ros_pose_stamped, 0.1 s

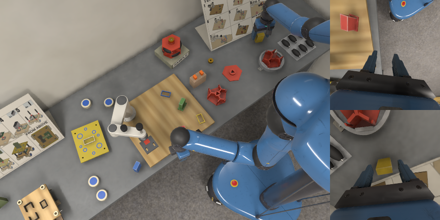R 597 -359 49, 0 1 -100, 42 91 0, 70. L 293 413 135, 0 0 -100, -98 22 0, 44. Base. Camera 4 615 1400, 36 -19 -91, -57 -82 -5
right_pose: {position: {x: 0.5966, y: -0.3592, z: 0.0493}, orientation: {x: -0.214, y: -0.977, z: -0.002, w: 0.002}}
right_gripper: {position: 0.0700}
left_pose: {position: {x: 0.2925, y: 0.4135, z: 0.1350}, orientation: {x: 0.625, y: -0.781, z: 0.000, w: 0.000}}
left_gripper: {position: 0.0440}
base: {forward: 0.0000, left: 0.0000, turn_left: 0.000}

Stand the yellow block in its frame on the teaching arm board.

right_pose: {position: {x: 0.5966, y: -0.3592, z: 0.0491}, orientation: {x: -0.210, y: -0.978, z: -0.002, w: 0.002}}
right_gripper: {position: 0.0300}
base: {forward: 0.0001, left: 0.0001, turn_left: 0.000}
